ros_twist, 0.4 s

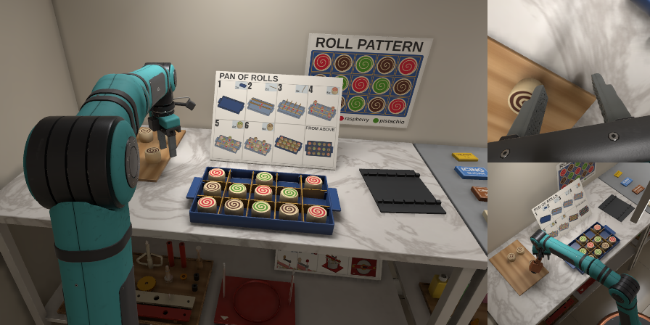R 760 78 80, 0 -1 -100, -74 -67 1, 55. Base. Camera -149 -205 599, 85 4 -52, 6 -100 2

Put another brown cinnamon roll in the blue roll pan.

twist: {linear: {x: 0.068, y: 0.123, z: -0.006}, angular: {x: 0.00, y: 0.00, z: 0.00}}
gripper: {position: 0.055}
cmd_vel: {linear: {x: 0.000, y: 0.000}, angular: {z: 0.000}}
